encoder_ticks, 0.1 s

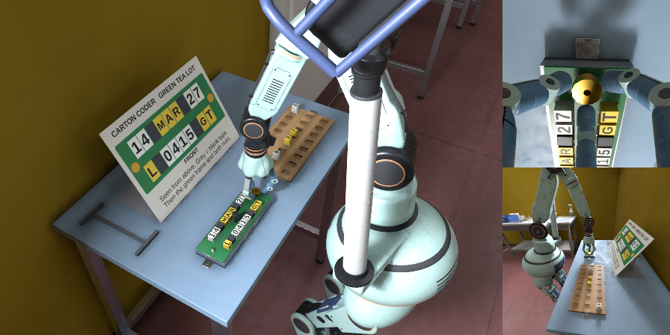R joints -24 15 138 -9 21 -131, 278 131 50, 0 -1 -100, -96 28 0, 30, tips 0 -23 147, 20 12 147, -20 11 146. Torso joints 283. Base. Camera -329 809 1049, 48 -52 -71, -74 -68 0
1773,2219,3617,1940,2285,559,30,0,-23,147,20,12,147,-20,11,146,283,0,0,2048

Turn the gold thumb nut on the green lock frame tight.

1772,2223,3618,1936,2280,382,30,0,-23,147,20,12,147,-20,11,146,283,0,0,2048
